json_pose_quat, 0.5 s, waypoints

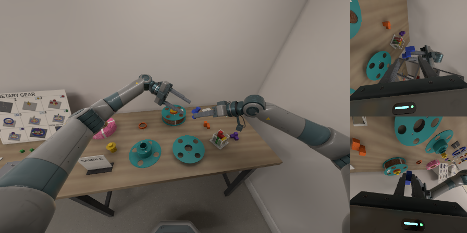R 618 -121 191, 42 72 -56, -58 68 44, 19. L 654 -54 221, -37 -85 -38, 12 -45 89, 65. Base. Head 0 41. Camera 140 -1 607, 75 0 -66, 0 -100 0
{"right": {"position": [0.618, -0.121, 0.191], "rotation": [0.328, -0.209, 0.857, 0.337], "gripper": 0.019}, "left": {"position": [0.654, -0.054, 0.221], "rotation": [0.523, 0.829, -0.051, -0.192], "gripper": 0.065}, "base": [0.000, 0.000, 0.000], "head": [0.001, 0.721]}

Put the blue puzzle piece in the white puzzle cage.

{"right": {"position": [0.616, -0.116, 0.193], "rotation": [0.333, -0.227, 0.854, 0.331], "gripper": 0.013}, "left": {"position": [0.653, -0.057, 0.220], "rotation": [0.524, 0.828, -0.051, -0.192]}, "head": [-0.001, 0.721]}
